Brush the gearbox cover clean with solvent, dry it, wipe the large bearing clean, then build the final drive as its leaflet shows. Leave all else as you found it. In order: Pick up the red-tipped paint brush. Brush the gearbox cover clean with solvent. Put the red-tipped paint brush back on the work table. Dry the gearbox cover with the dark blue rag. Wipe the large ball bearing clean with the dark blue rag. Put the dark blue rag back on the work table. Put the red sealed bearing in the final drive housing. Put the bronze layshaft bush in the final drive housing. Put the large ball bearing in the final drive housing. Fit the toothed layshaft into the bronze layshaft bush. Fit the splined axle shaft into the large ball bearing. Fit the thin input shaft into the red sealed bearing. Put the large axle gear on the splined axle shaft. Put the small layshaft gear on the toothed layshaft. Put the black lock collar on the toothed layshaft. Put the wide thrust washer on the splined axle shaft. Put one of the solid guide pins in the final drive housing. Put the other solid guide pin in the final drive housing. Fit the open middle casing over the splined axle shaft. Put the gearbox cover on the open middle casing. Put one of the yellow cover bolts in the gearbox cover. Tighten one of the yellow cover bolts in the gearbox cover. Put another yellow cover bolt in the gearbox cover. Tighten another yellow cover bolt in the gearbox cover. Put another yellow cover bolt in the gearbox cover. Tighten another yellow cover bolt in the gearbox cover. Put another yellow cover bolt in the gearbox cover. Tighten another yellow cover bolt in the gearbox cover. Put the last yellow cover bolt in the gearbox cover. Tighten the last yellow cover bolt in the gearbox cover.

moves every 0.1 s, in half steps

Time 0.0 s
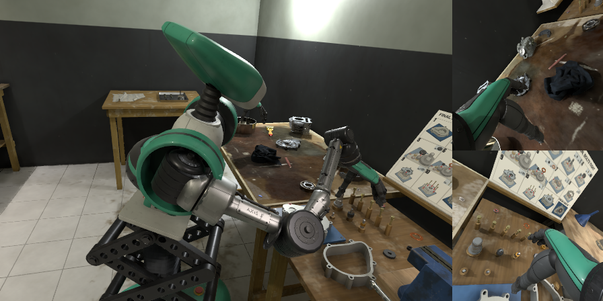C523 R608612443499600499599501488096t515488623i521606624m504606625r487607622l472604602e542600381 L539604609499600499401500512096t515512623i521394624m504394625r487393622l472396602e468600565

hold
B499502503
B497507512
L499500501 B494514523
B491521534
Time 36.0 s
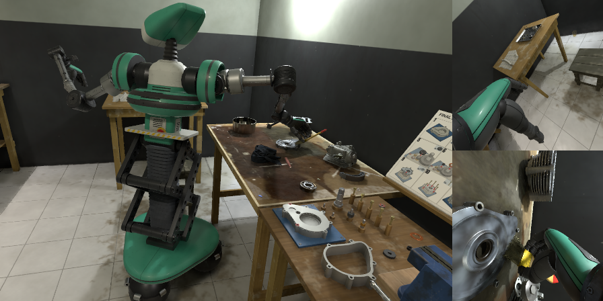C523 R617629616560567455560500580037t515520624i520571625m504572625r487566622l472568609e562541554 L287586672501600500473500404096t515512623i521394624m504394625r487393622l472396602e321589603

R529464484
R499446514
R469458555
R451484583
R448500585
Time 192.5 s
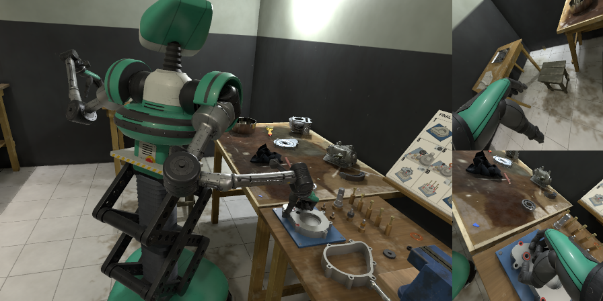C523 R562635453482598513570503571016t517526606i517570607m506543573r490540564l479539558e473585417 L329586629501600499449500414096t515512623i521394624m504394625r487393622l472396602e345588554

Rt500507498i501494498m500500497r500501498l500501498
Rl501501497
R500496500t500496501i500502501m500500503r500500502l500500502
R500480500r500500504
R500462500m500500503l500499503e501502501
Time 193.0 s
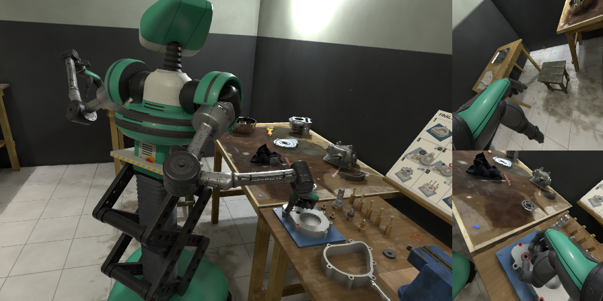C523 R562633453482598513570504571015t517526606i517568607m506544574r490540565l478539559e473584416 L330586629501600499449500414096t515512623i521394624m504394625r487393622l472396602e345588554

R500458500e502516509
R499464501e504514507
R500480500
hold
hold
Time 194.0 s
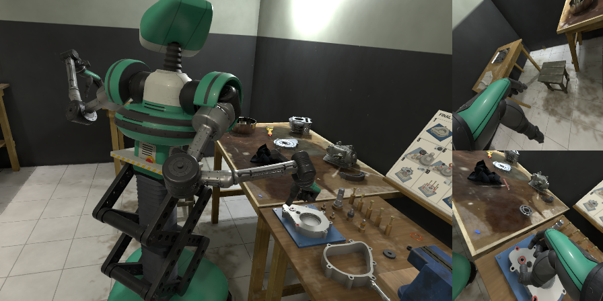C523 R562626454482598513570503571029t517518616i515580620m506543574r490540566l479539559e473586417 L329586629501600499449500414096t515512623i521394624m504394625r487393622l472396602e345589554

Rt499471512i500530508
Rt500475503i501519501
Rt498486499i501508499
Rt498494499
hold
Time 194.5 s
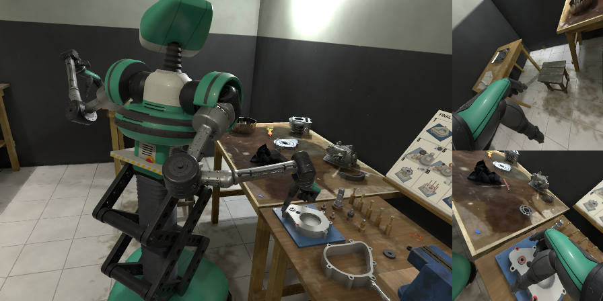C523 R562626454482598513570503571071t515488623i515606624m506543574r490540566l479539559e473586417 L329586629501600499449500414096t515512623i521394624m504394625r487393622l472396602e345589554

R503498497t499507501i500498501
R526494484499502499500t500511501i500492501
R552490469499504499500t500513501i500489502
R582490453497508497500t500512500i500488501
R602492440495512494500t500512500i500487500
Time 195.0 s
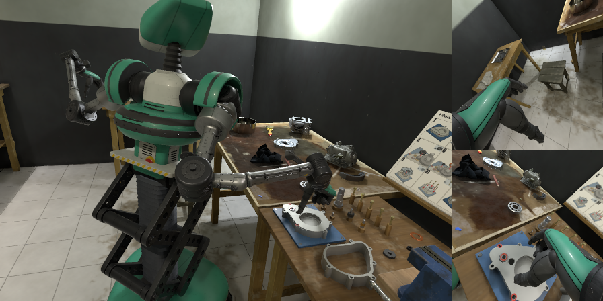C523 R575625446484598512573503568048t515504624i516592626m506543574r490540566l479539559e482586414 L329586629501600499449500414096t515512623i521394624m504394625r487393622l472396602e345589554

R611494435492516494500t500512500i500489500e588520496
R612496433490518492500t500514500i500490500e588520501
R611498435490520492500t500512500i500488500
R612500433490520492500t500509500i500489500
R612500433489520491500t500507500i500489500
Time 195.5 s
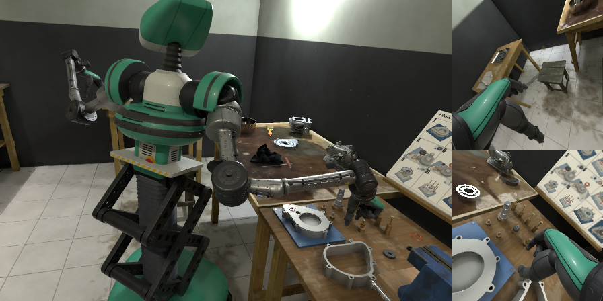C523 R604624428491599507583504555022t515522625i516574626m506543574r490540566l479539559e505588413 L329586629501600499449500414096t515512623i521394624m504394625r487393622l472396602e345588554

R612500433489520491500t500507498i500491498m500500499
R612500433491520490500t500499500i500498500m499500500
R611504435491520490500t500502499i500496499
R603516438490516492500t501514497i502485496m500500498r500500498l500501498
R592528446492512494500t500500501i499500500m501500500r500500501l500501500
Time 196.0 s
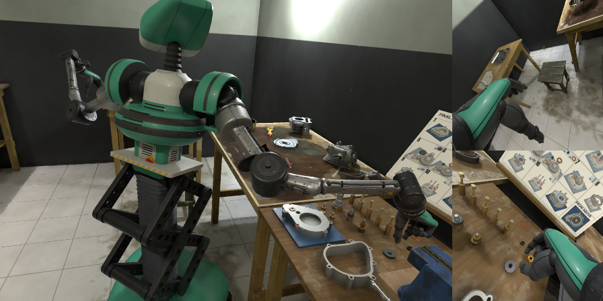C523 R632626411498600501591502541004t516532623i517560623m506543573r490540565l478539558e529582417 L329586629501600499449500414096t515512623i521394624m504394625r487393622l472396602e345588554

R570534461t500503500i500498500r499500500
R544534474t499493502i498509503r500500501
R520522487i499504501l501499501
R506508495
Ri500501500m499500500
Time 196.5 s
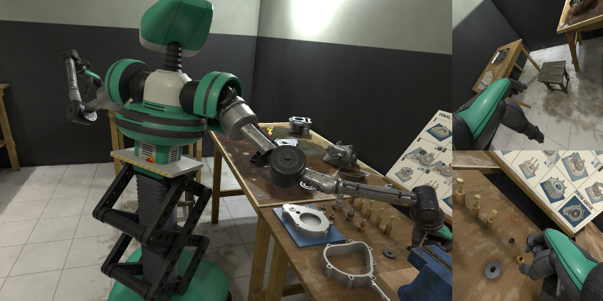C523 R641632407499600500592501540014t515526625i515567625m507543574r490540566l479539560e542578423 L330586629501600499449500414096t515512623i521394624m504394625r487393622l472396602e345588554

hold
R500502500
R499512499
R499524499499502499500
R499526499
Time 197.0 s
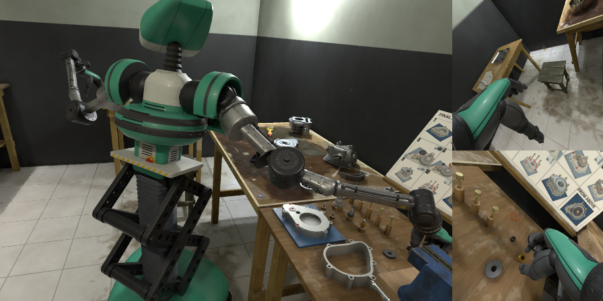C523 R640635406500600499592501539015t515526625i515568626m506543574r490540566l479539560e542580423 L330586629501600499449500414096t515512623i521394624m504394625r487393622l472396602e345589554

R500522500
R500512500
R500504500
hold
hold
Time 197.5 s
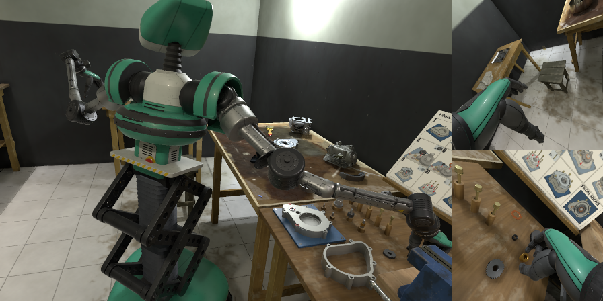C523 R640637406500600499592501539015t515526625i515568626m506543574r490540566l479539560e542581424 L330586629501600499449500414096t515512623i521394624m504394625r487393622l472396602e345589554

Rt500506500i500495500
hold
Rt500506500i500494500
Rt500506500i500494500
Rt500502499i500497499
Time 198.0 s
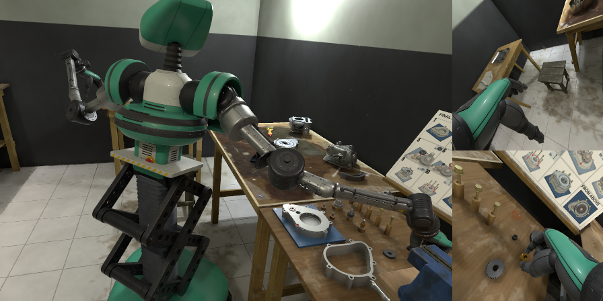C523 R640637406500600499592501539007t515531625i515563626m506543574r490540566l479539560e542581424 L330586629501600499449500414096t515512623i521394624m504394625r487393622l472396602e345588554

Rt501506498i501493498m500500499r500500499l500501499
Rt501511496i502490496m500500497r500500497l500500497
Rt502513496i502489496
Rt501513496m500500497r500500497l501500497
Ri501489497m500500497r500500497l501501497
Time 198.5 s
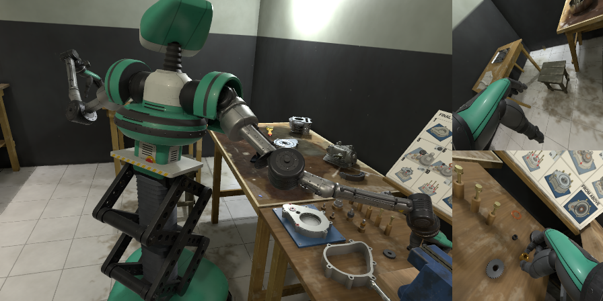C523 R640637406500600499592501539005t515532624i516562625m506544571r491540562l479539556e542581424 L330586629501600499449500414096t515512623i521394624m504394625r487393622l472396602e345589554

Rt501512497m500500497
Ri502488497m500500497r500500497l500500498
Ri502488496m500500497l500500498
R500486500m500500497r499501497l500500498
R500462500
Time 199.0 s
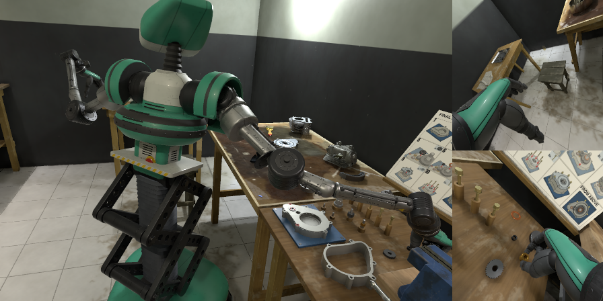C523 R640635406500600499592501539005t514532624i516561625m506544566r490541558l479540553e542580424 L330586629501600499449500414096t515512623i521394624m504394625r487393622l472396602e345589554

R484444509500498500500m500500497l500501498e474490472
R453440526501492501500e438500459
R423454540501488501500m500501498r500501499l500501499
R404476552500486500500
R395494557501484501500
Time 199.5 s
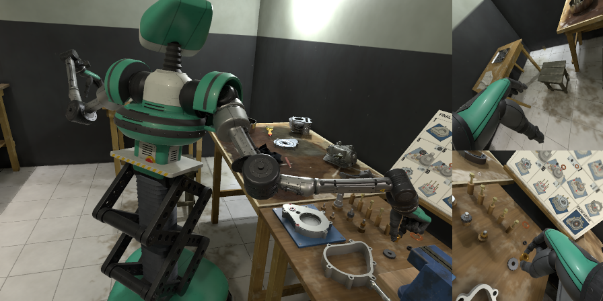C523 R624625416500600498588501547006t514532625i516561625m506545563r490542557l478541551e524583415 L329586629501600500449500414096t515512623i521394624m504394625r487393622l472396602e345588554

R394500561504484502500r500501499l500501500
R394500561504484502500
R394500561501484501500
R392500560501482501500e406510501
R392502560503482503500e408506505
